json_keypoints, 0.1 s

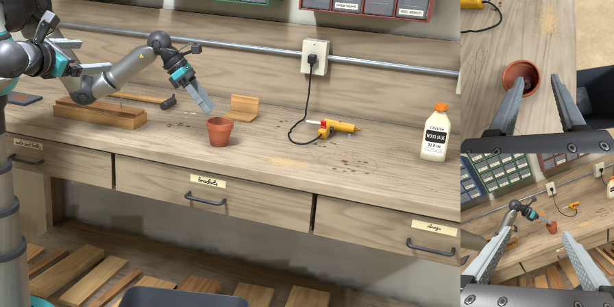R 384 -81 354, 12 98 -14, 90 -17 -40, 80. L 460 392 124, 64 11 -76, 18 -98 0, 42. Camera 1138 -1207 661, -33 87 -36, 93 37 5
{"right": {"points": [369.8, -198.9, 370.4, 339.4, -72.6, 373.8, 429.3, -89.4, 333.5]}, "left": {"points": [382.4, 378.7, 214.6, 465.0, 361.8, 123.8, 454.0, 422.8, 123.5]}}

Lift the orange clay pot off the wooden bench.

{"right": {"points": [369.9, -198.9, 370.4, 339.4, -72.6, 373.8, 429.4, -89.4, 333.5]}, "left": {"points": [389.8, 381.4, 198.4, 472.7, 364.3, 107.8, 461.7, 425.3, 107.5]}}
